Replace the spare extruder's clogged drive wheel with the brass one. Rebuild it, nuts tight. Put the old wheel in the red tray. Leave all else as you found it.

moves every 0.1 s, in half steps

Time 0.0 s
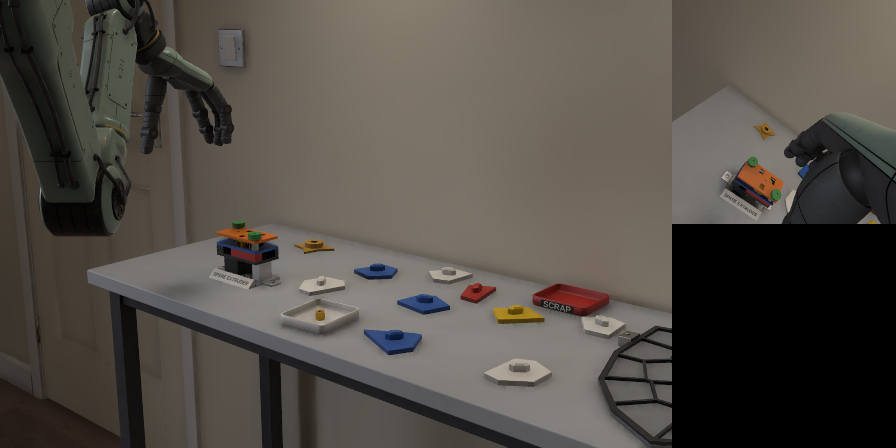C515 R438563635500600500569500572115t519487648i527625649m505626650r484626645e418571554

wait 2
Ri501500500m501500500r500488501
Ri502500500m502500500r500451492
Ri503500500m502500500r502430465
Rm502500500r503440438
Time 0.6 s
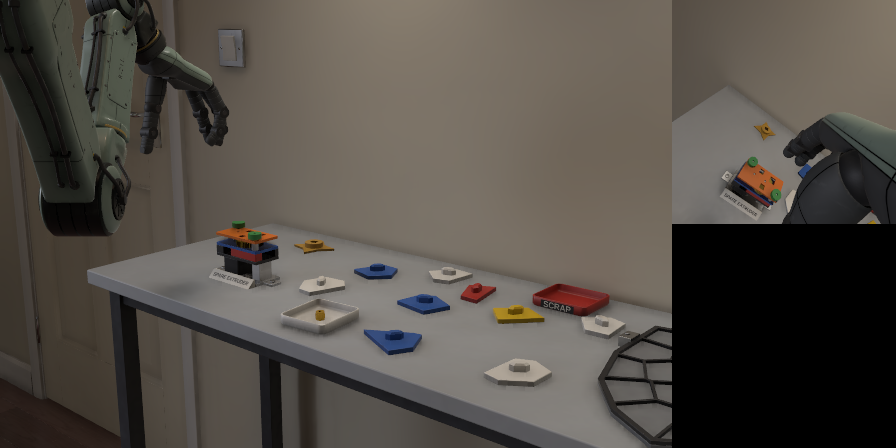C515 R438563635500600500569500572115t519487648i529625649m507626650r483577636e418571554

Rr504472444
Rr501494469
hold
Ri500499500
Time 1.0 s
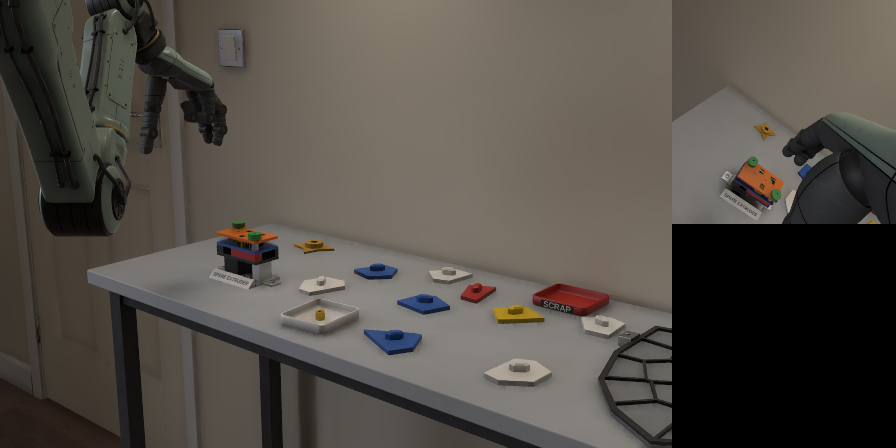C515 R438563635500600500569500572115t519487647i530625649m508626650r487549581e418571554

R509504502t500504501i500494501m500496500r500500499
R520512505t500507501i500491501m500493500
R539524508500498500500t500510501i500489500m500490500
R559534512t500510500i500489500m500489500
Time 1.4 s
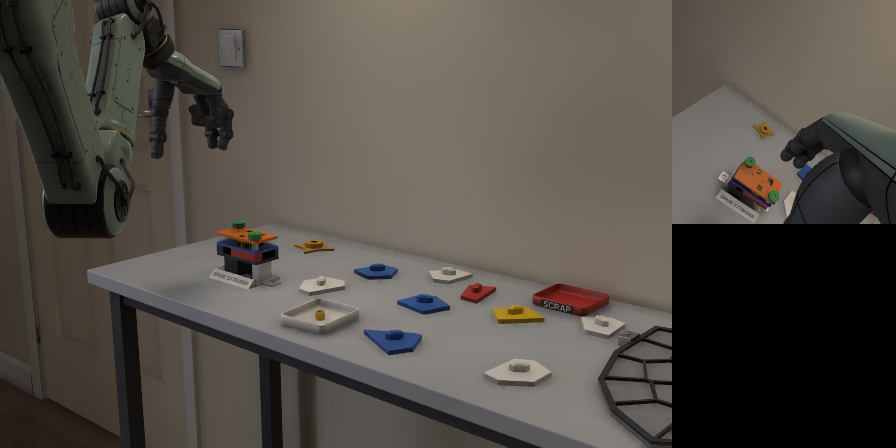C515 R442566635500600500569500573104t520494649i530615650m508619650r486549580e420572552

R572542516500498500500t500510500i500490500m500489500
R576546517501496499500t500510500i500490500m500489500
R573548514t500511500i500489500m500489500
R569548513t500512500i500489500m500489500
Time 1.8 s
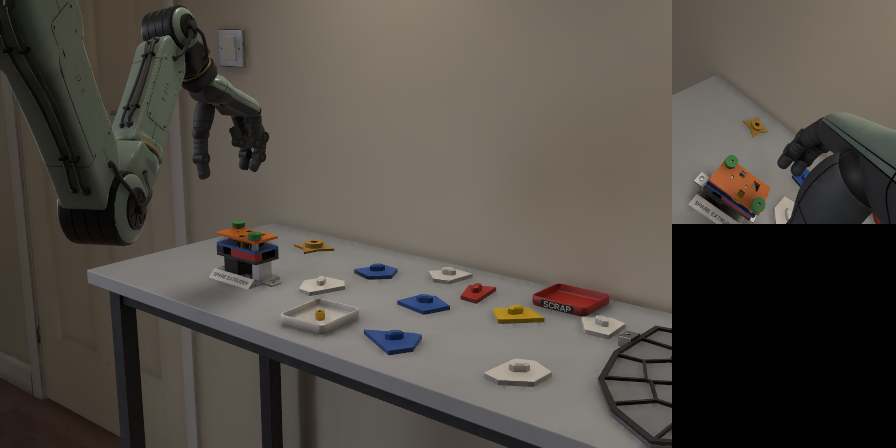C515 R459577639500600499567501574077t520507649i530602650m508605650r486549580e426573549

R556540513503498500500t500511500i501489500m500489500
R539530508t500510500i500489500m500489500
R521516503t500510500i500489500m500489500
R507506501t500509500i500495500m500489500
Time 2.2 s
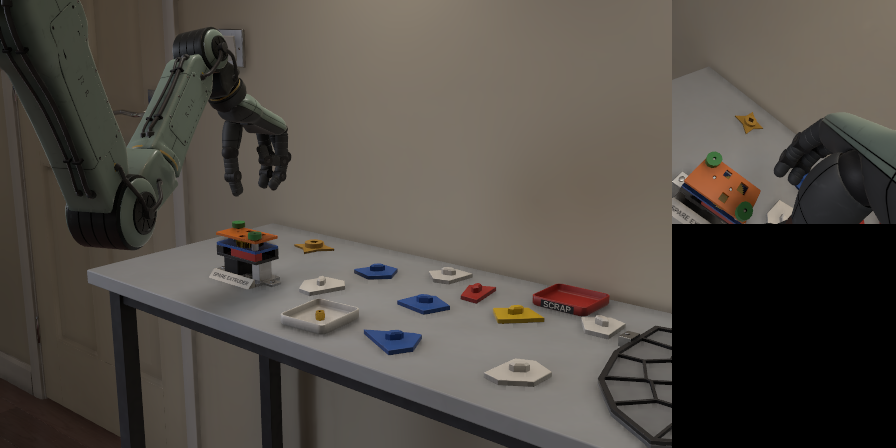C515 R468583640500600500566500575054t520518649i531589650m508593650r486549580e429574547

Rt500509500i500496500m500495500
Rt500503500m500496500
Rt500503500
Rt500503499i500497499m500497499
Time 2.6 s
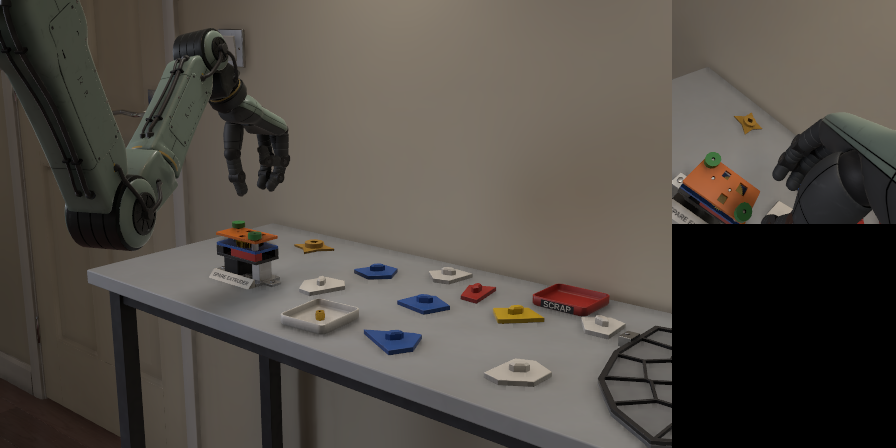C515 R468584640500600500566500575038t520527649i530584650m508584650r486549580e429574546

R500502500500504500500t500501500i501500500m501500500
R500506500500510500500t500501500
R500510500500518500500i500501500m500501500
R500516500500526500500
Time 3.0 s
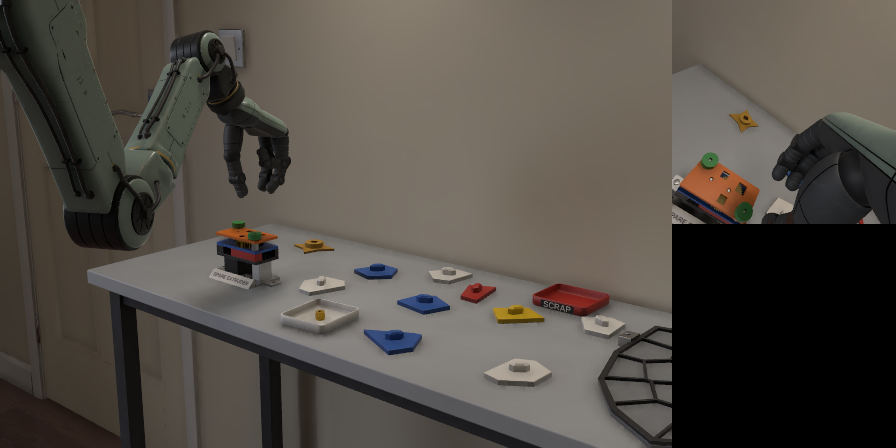C515 R468585640500600501572500569036t520529649i531584650m509584650r486549580e428574547

R499520501499530499500
R499520501499534499500
R500520503500534500500
R500520503500534500500
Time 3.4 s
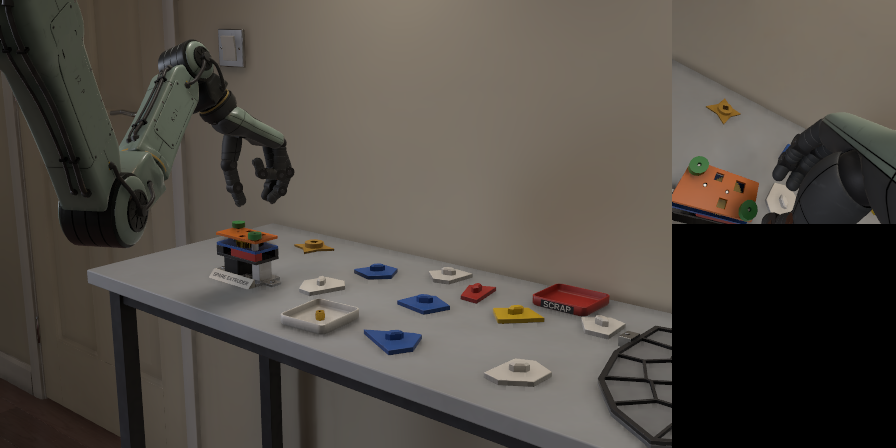C515 R468589641500600500587500549036t520529649i531583650m508584649r486549580e426574549

R499520501500534500500
R499520501500534500500
R500520500500534500500
R500520500500534500500
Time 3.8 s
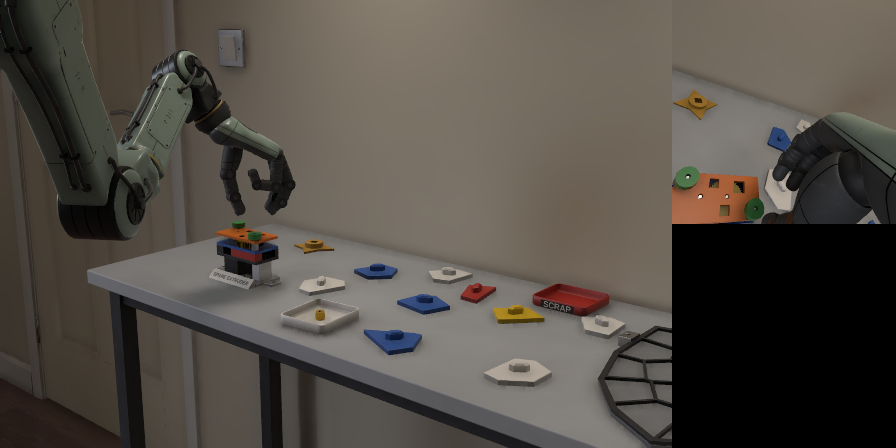C515 R468594641500600500597500524036t520529649i531583650m508584649r486549580e424572552

R500518500499530499500
R500518500499522499500
R499524501500514500500
R499532501
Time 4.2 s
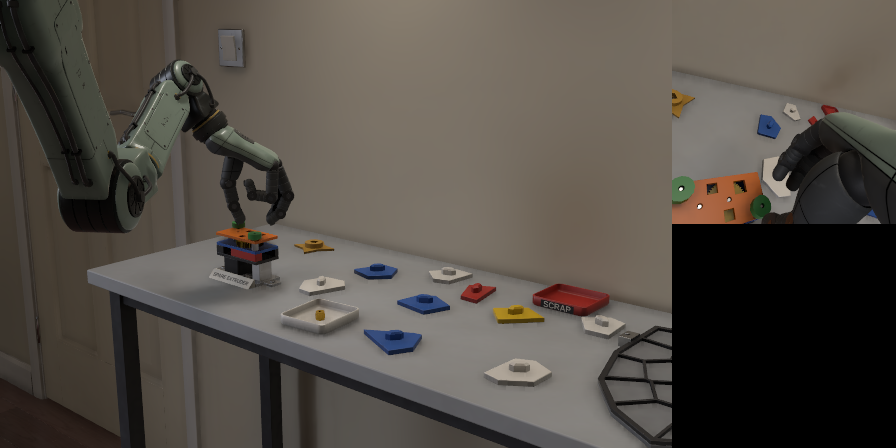C515 R468599641500600500600500506036t520529649i531583650m508584649r486549580e424570555

R500526500
hold
hold
hold
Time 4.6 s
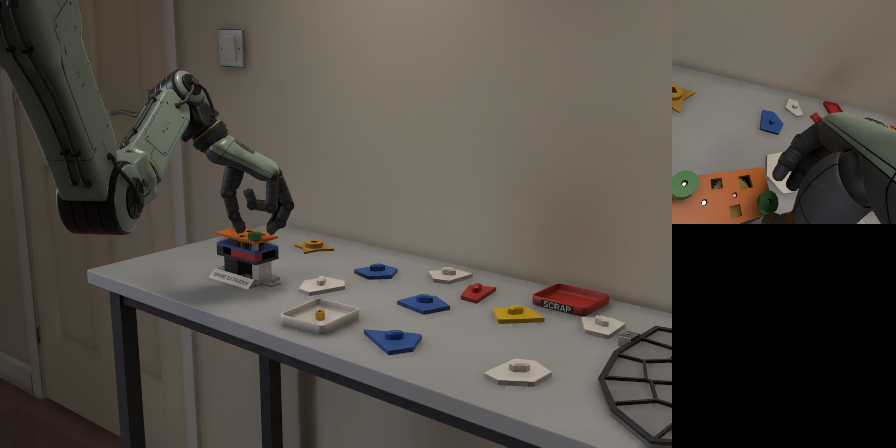C515 R468602641500600500600500506036t520529649i531583650m508584649r486549580e424571554

R499502501
R496504504
R493506505
R495508503
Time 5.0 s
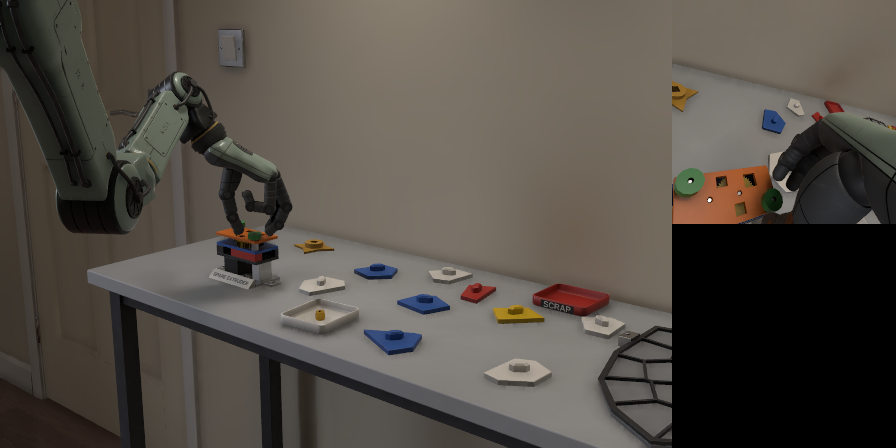C515 R467603642500600500600500506036t520529649i531583650m508584649r486549580e423571554

R499510501
R500510500
R500510500
R500510500
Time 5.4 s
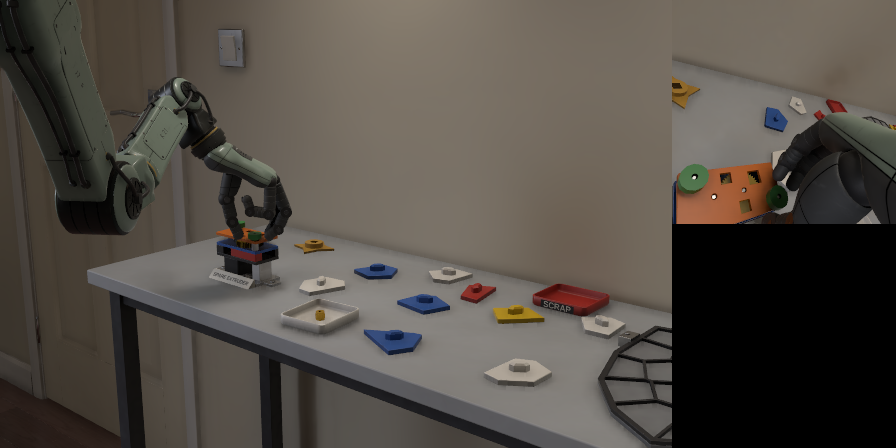C515 R467605642500600500600500506036t520529649i531583649m508584649r486549580e423571554

R500512500
R500516500
R500500500i500501501
hold
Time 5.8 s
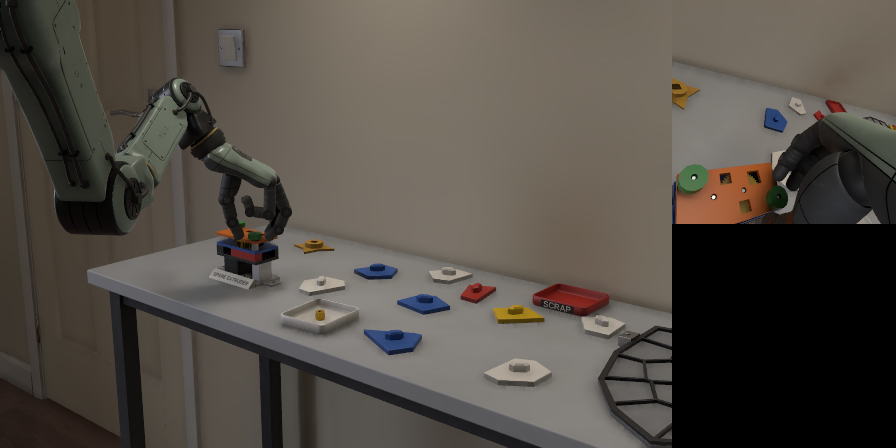C515 R467605642501600501600499506036t520529649i531584650m508584649r486549580e423571554

Ri500501501
hold
hold
hold
Rt500503500i500496500m500498500
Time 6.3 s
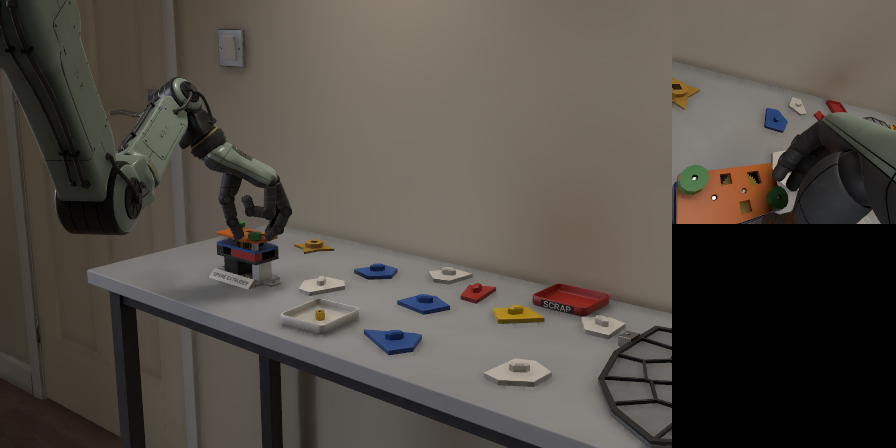C515 R467605642501600500600499506036t520529649i531583650m508584649r486549580e423571554

Rt500505500i500494500m500496500
R499502499i500493499
Rt500504500i500493499m500496500
Rt500504500i500494500m500496500
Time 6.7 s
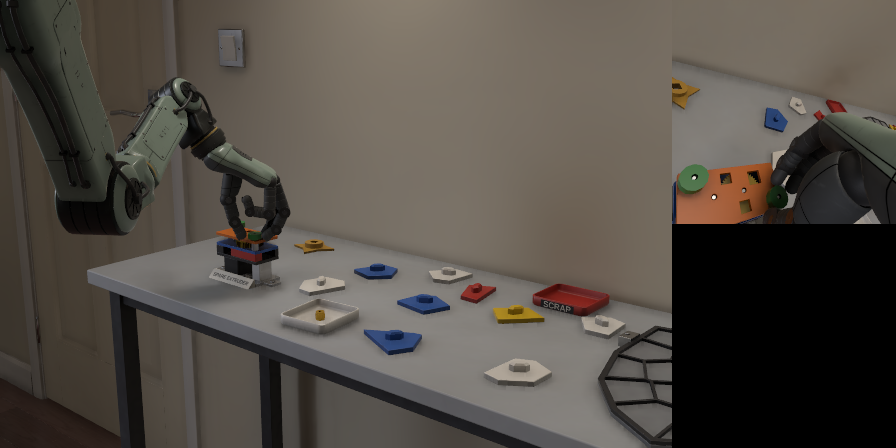C515 R467605642501600500600499506024t520534649i531576650m508579649r486549580e423571554

Rt500504500i500501500m500496500
Rt500504500i500502500m500496500
Rt499504500m500496500
Rt499499500m500496500
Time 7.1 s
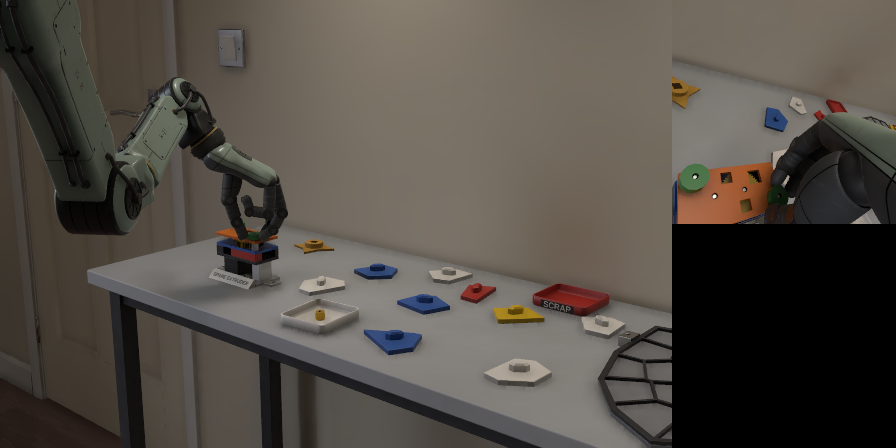C515 R467605642500600500600500506019t520537649i531577650m508574650r486549580e423571554

Rm500496500
Rt501508498i500497499m500498499r500500499
Rt502517495i499493498m500494497r500500496
Rt502520494i499492498m500493496
Rt501516495i499494498m500494497r500500496
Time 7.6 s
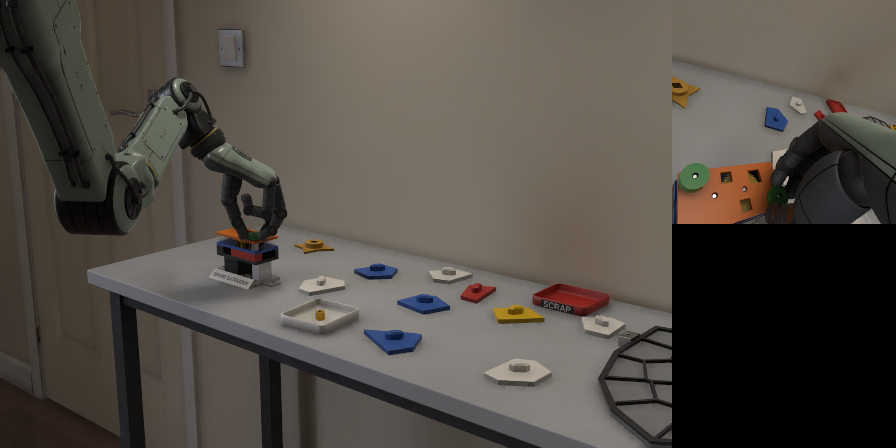C515 R467605642500600500600500506016t520539648i531575649m508573649r487549576e423571554

R503500500500498500500t501516495i499493498m499493497r500500497
R503500500500482500500t501517495r500500497
R503500500500464500500t501518494r500501497
R501500499500456500500t501521493i499492498m500492497r500501497
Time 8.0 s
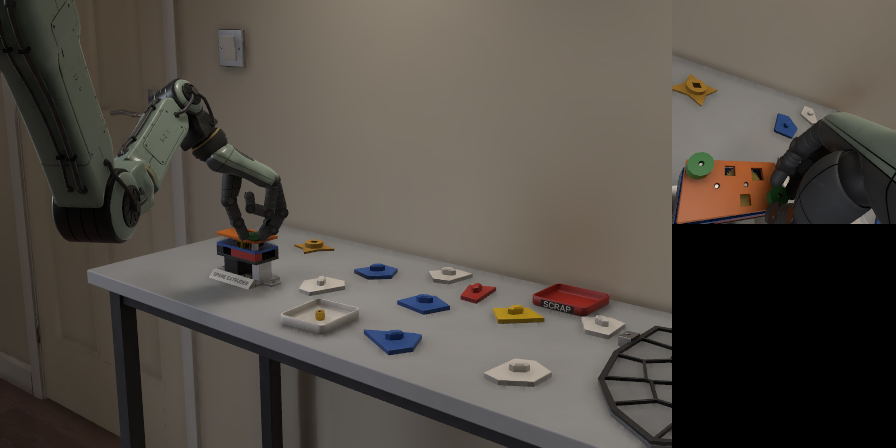C515 R467605642500600500597500524015t520539648i531575649m507572649r486549572e423573551

R501500499500454500500r500501497
R503500500501456501500r500501497
R503500500501456501500r500501497
R501500499500454500500
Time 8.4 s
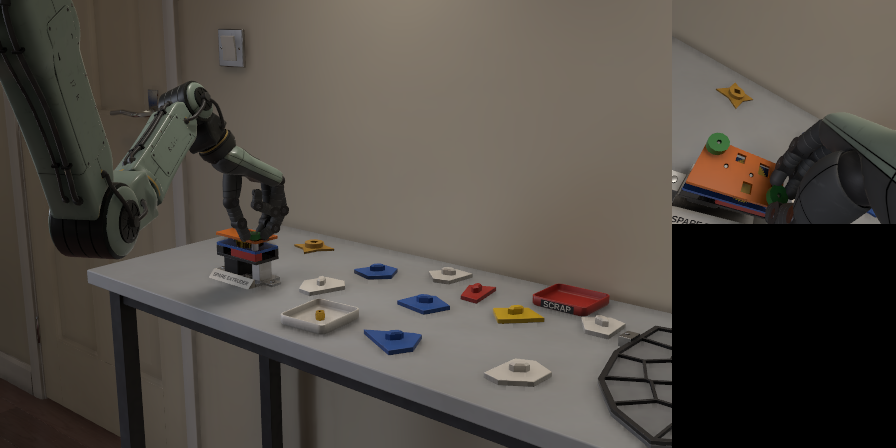C515 R467605642500600500583500555015t520540648i531575649m508572649r486551568e424576543

R501500499500456500500r500501498
R503500500501456501500
R501500499501454501500
R501500499500456500500
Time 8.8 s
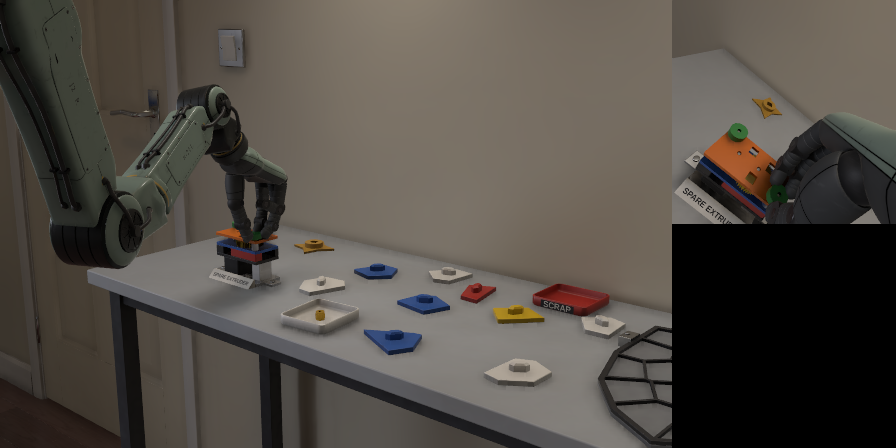C515 R467605642500600500560500580015t520540648i531575650m508572649r486551567e426578538

R503500500500456500500
R500500500500456500500
R500500500500456500500
R501500499499456501500
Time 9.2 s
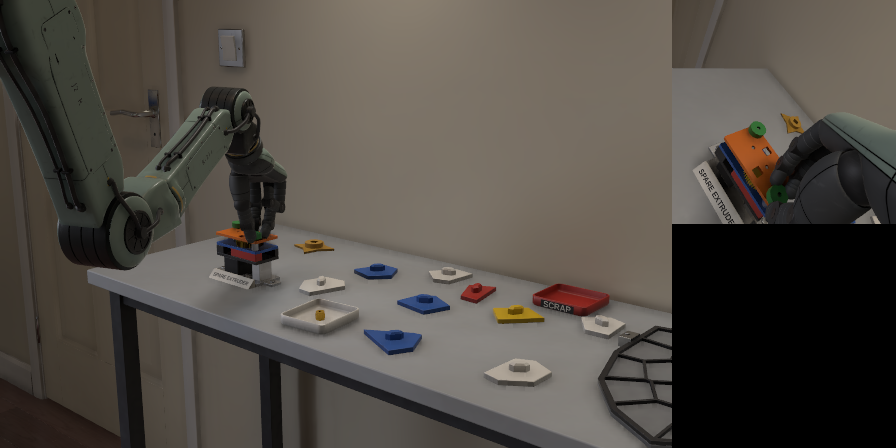C515 R467605642501600500530499595015t520540648i531575650m508573649r486551567e429578537

R501500499499456501500
R500502500500456500500t500518494i498490497
R500502500501456501500
R501500499499456501500
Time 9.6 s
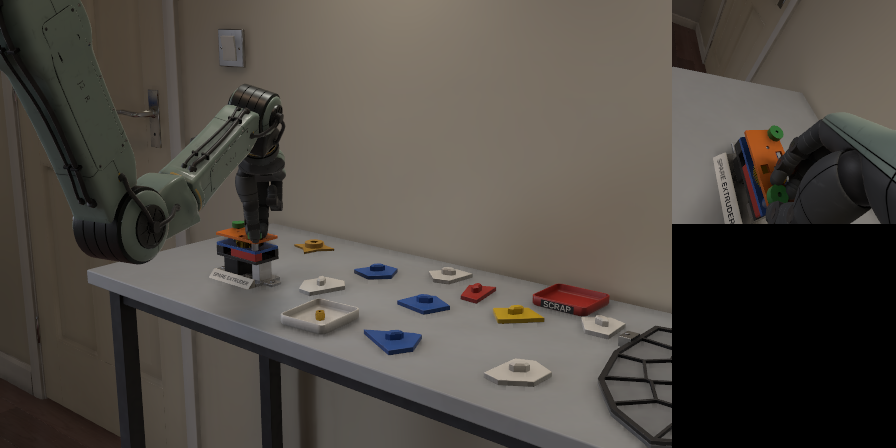C515 R468605642500600501500499600015t520540648i531576650m508573649r486551567e434576539

R501500499499456501500
R501502499499456501500
R501500499499456501500
R501500499500456500500
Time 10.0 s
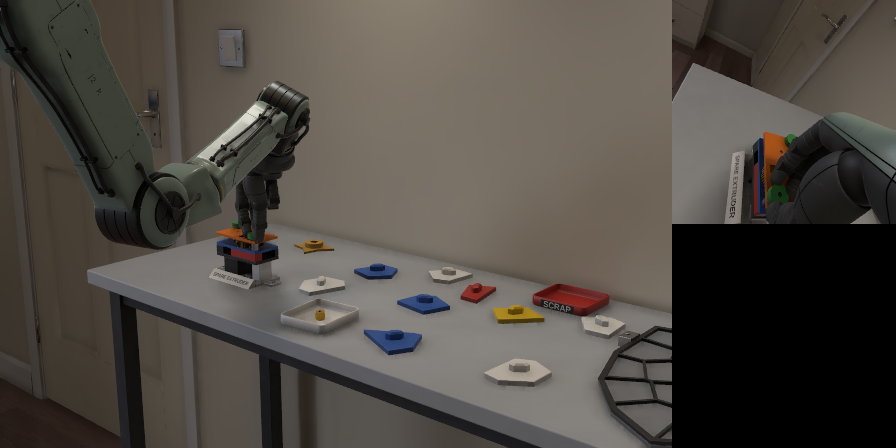C515 R468605642499600501462499593015t519540648i531576650m508573649r486551567e440573544

R500502500499456499500
R501500499497456500500
R501500499499460501500
R500500497500476500500
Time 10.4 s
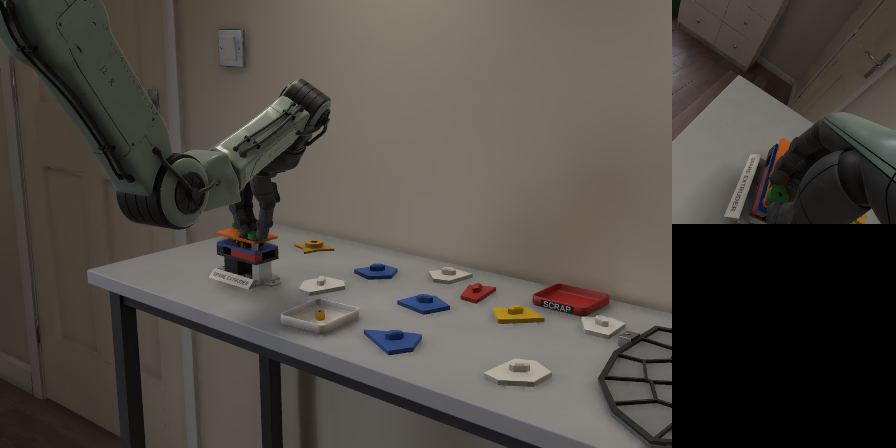C515 R468605642499600501436499577015t519541648i531576650m508573650r486551567e446568551

R500500497
hold
hold
R500500500500500500500
hold
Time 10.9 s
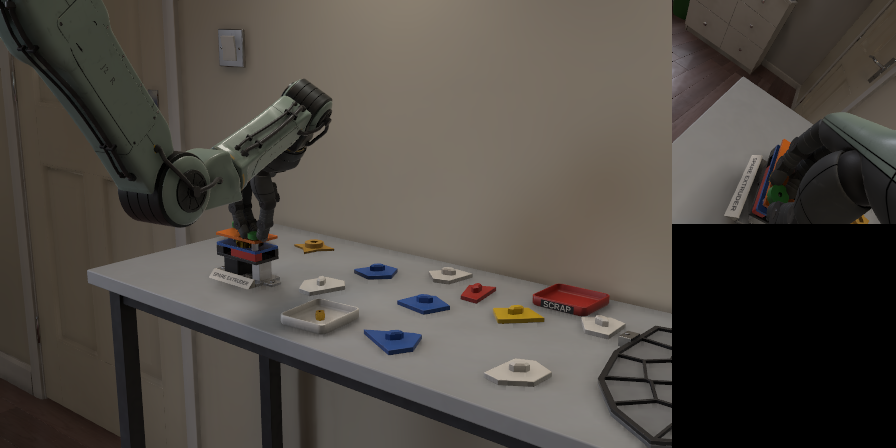C515 R468605642499600501435499576015t519540648i531575649m508573650r486551567e446567552

hold
hold
R500500500500500500500
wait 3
Rt502513496i499493498m500494497
R500500497499500499500t500504499i500498499m500498499
Rt500499500i500501500m500501500
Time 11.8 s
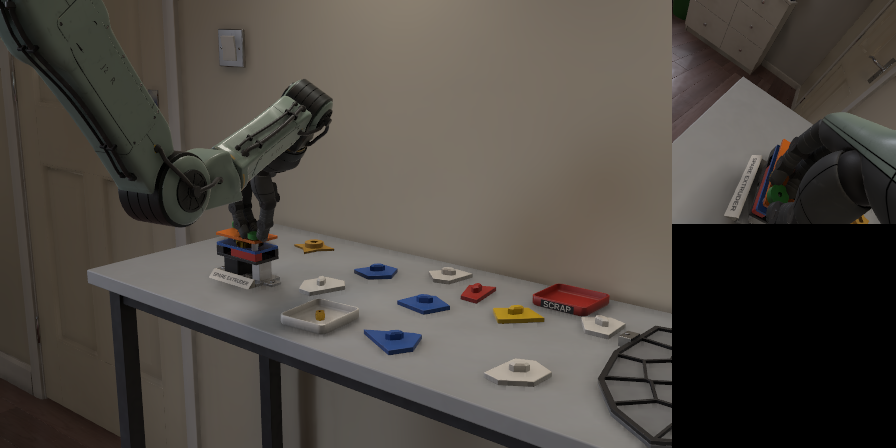C515 R468605642499600501435499576016t519540648i531576650m508574650r486551567e446567552

hold
R499498499t500499500i500501500
R499496499t500499500m500501500
Rt500497500i500503500m500503500
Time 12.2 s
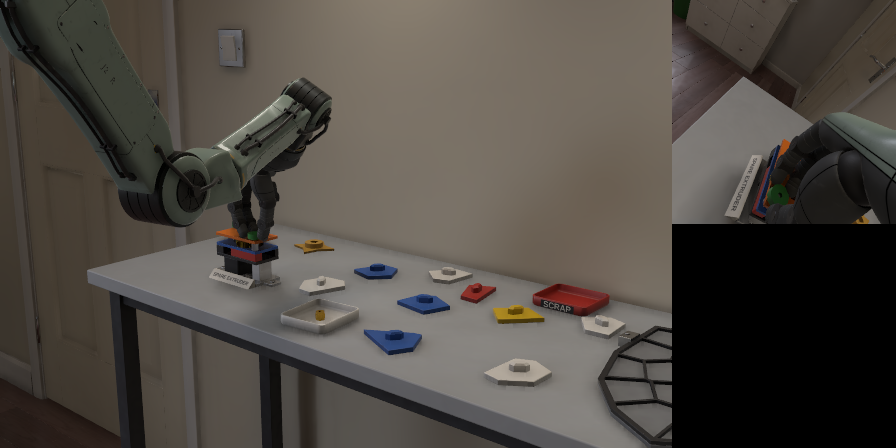C515 R468605642500600500435499576020t519538648i531578650m508576650r486551567e446567552

Rt500492500i500507500m500508500r500498504
Rt501491500i500507500m500509499r500497507
Rm500506500r500498509
Ri500501500m500501500r500499507
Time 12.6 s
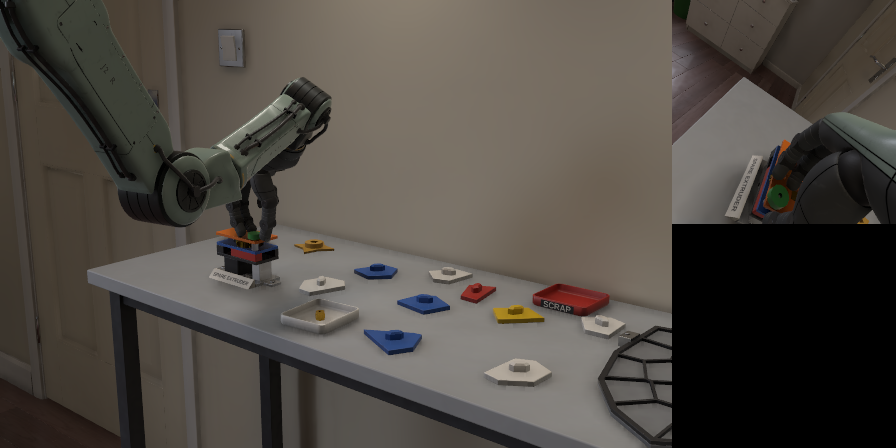C515 R468605642500600500435499576036t519529648i531585650m508585650r487548575e446567552

Ri500499500r500500505
R499498501r500500503
R489498515499500499500r500500502
R480498525
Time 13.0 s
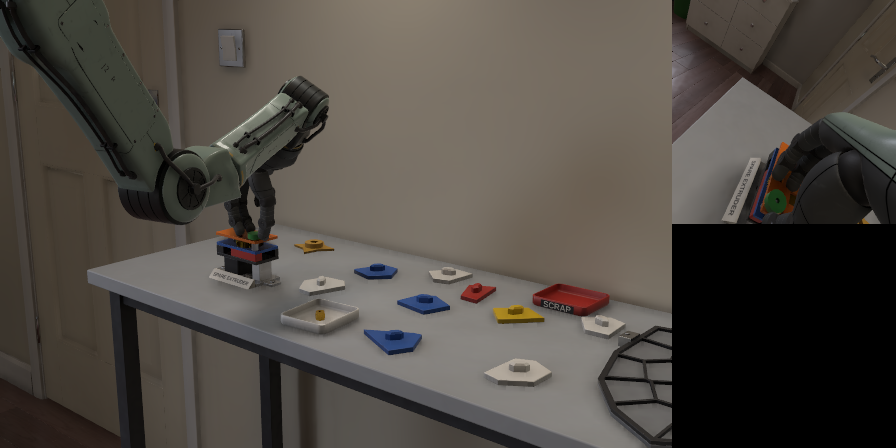C515 R466604644500600500434500576036t519529648i531584650m508584650r486548579e446567553

R489500525r500500501
R501502520t500502500
R501500520t499506500
R497502521t499508499
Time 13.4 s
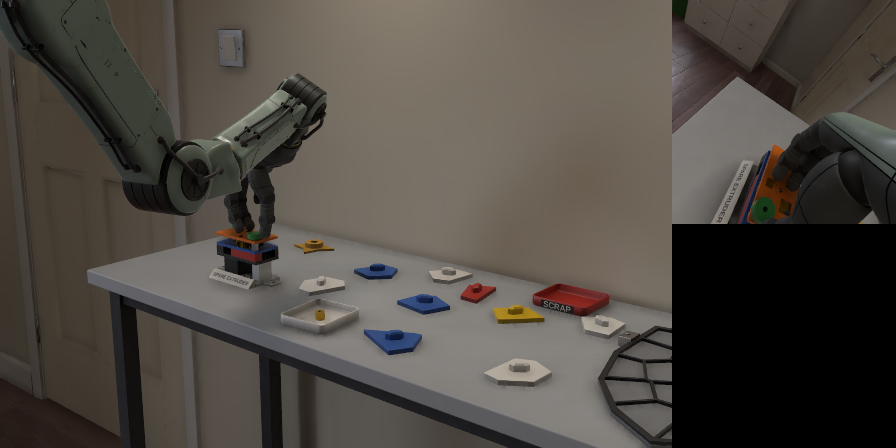C515 R466604648500600499435501576042t520522649i531584650m508584650r486548580e446564556

R491502519t500509499
R485502514t501511499
R479502508t503511499
R477502501t506510499
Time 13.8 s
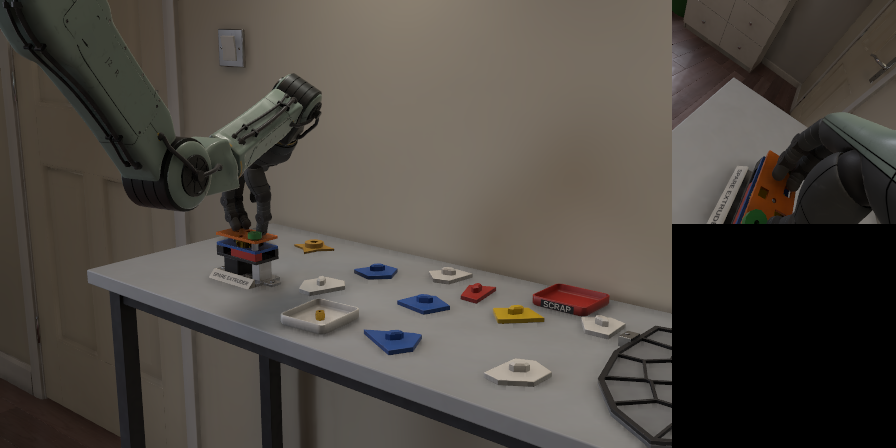C515 R464604651501600500434501576034t514530648i531584650m508584650r486548580e446563558

R478502494
R481502488t508502500
R485502481t509499501
R490502478t508495501
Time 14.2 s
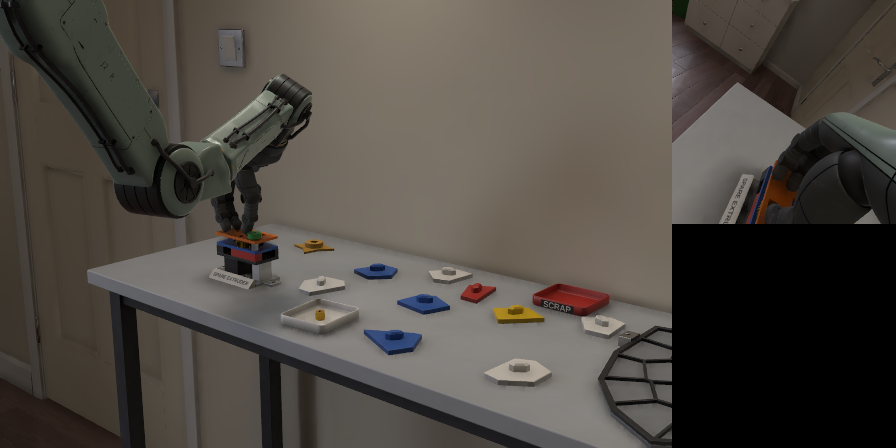C515 R460604649500600500434500575027t522537647i531584650m508583650r486548580e444565556

R500502479t505493502
R509500481t502491502
R515502484t500489502
R518504486t497487502
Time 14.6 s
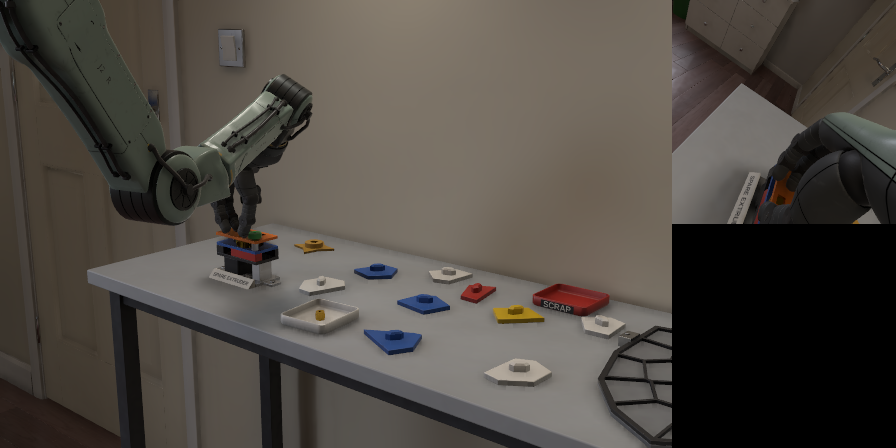C515 R461604646500600500435500576029t528535648i531584650m508583650r486548580e443567554

R522504493t494487502
R524502500t492488502
R522502509t490491501
R519502515t490497500
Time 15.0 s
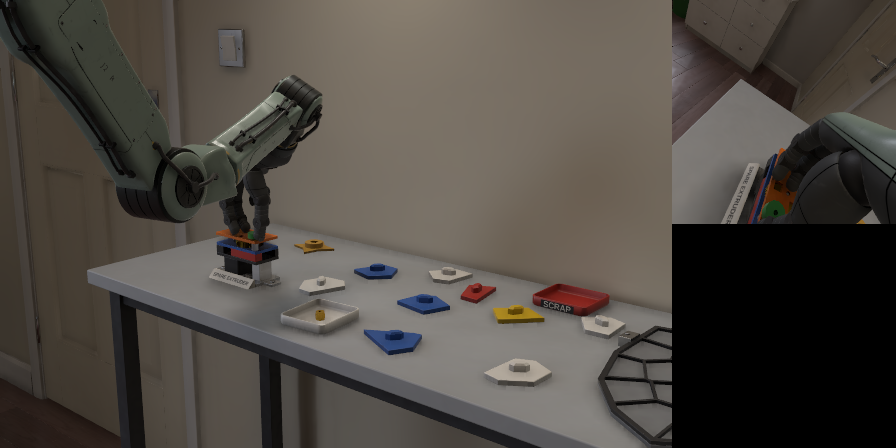C515 R464604645500600500435500576043t523521650i531584650m508583650r486548580e445566554

R511500518t492501499
R502500518t495504499
R497500516t500506499
R492500515t503507499
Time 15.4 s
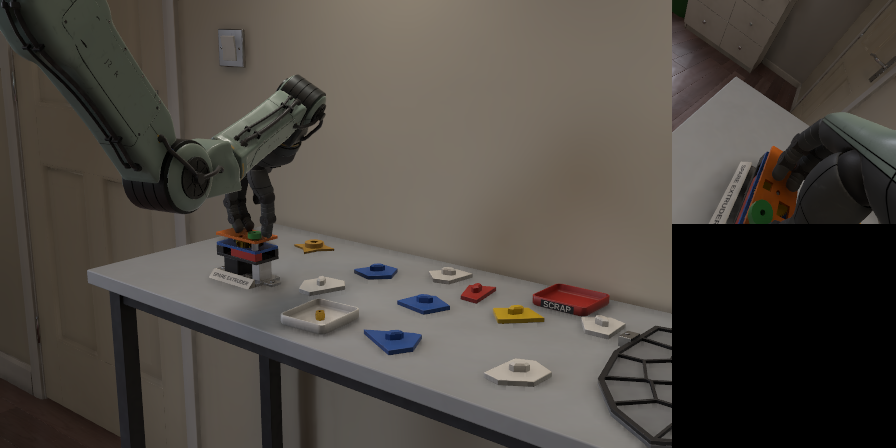C515 R466605649500600499435501576042t515522649i531584650m508583650r486548580e446564557

R488500513t504508499
R482498508t505509499
R477498501t506509499
R477500496t508508500
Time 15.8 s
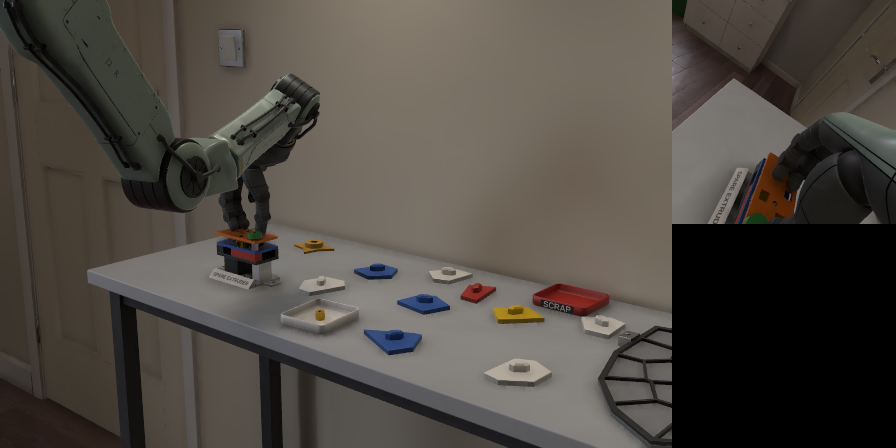C515 R463604651501600500434500575034t513530648i531584650m508583650r486548580e445564558

R479500487t510506500
R483502480t511502501
R489502477t512497501
R499502477t509493502
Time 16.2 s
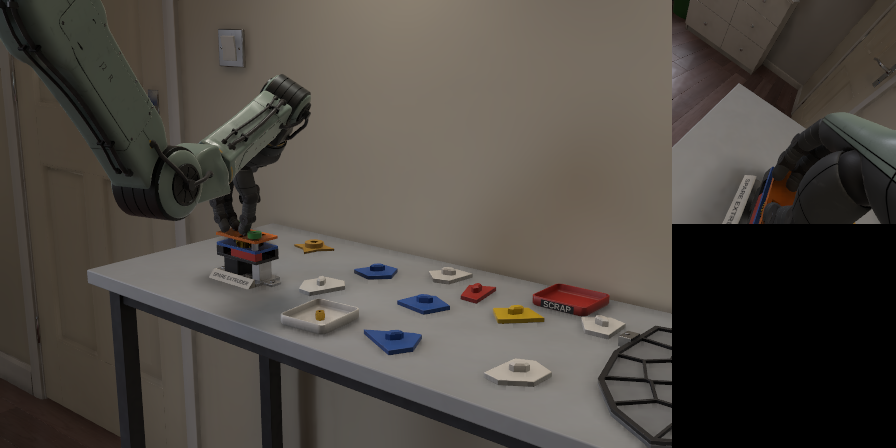C515 R459604648501600500434500575026t523538647i531584650m508583650r486548580e443566556

R507502480t504491502
R513502482t501489502
R518502486t497488502
R521502492t494489501
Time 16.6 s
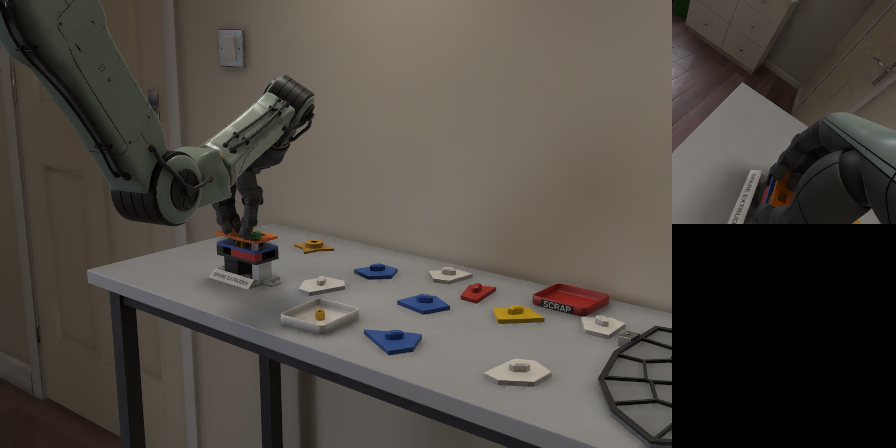C515 R461604645500600500435500576031t529533648i531584650m508583650r486548580e443567553

R523502502t492490501
R522500509t490492501
R518500513t489497500
R512500516t490502499
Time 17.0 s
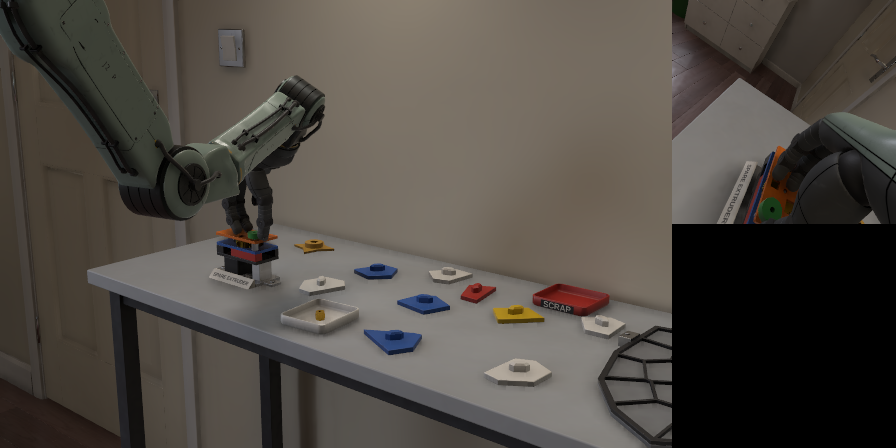C515 R465605646500600500435500576044t521520650i531584650m508583650r486548580e446566555

R502500518t494505499
R497500519t498506499
R492500515t500506500
R487498512t502506500
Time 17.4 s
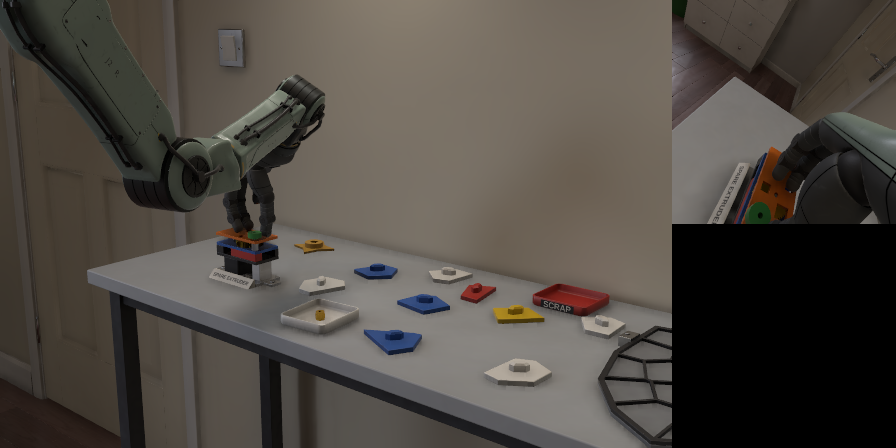C515 R465605650500600500435501576041t514524649i531584650m508583650r486548580e446564558

R483498507t504507500
R480500501t506508500
R478500494t508507499
R479500487t510506500
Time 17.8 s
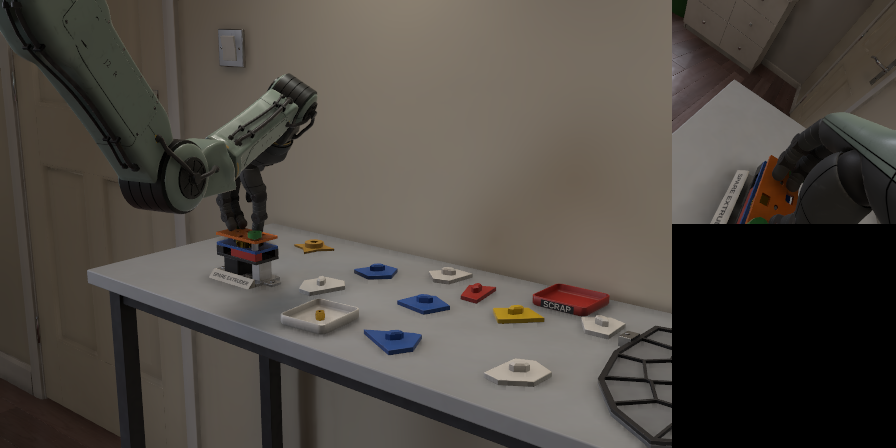C515 R462604651501600500434500575032t512532648i531584650m508583650r486548580e445564558

R485502481t511502500
R489502477t513498501
R497502473t511493502
R507502477t506490502
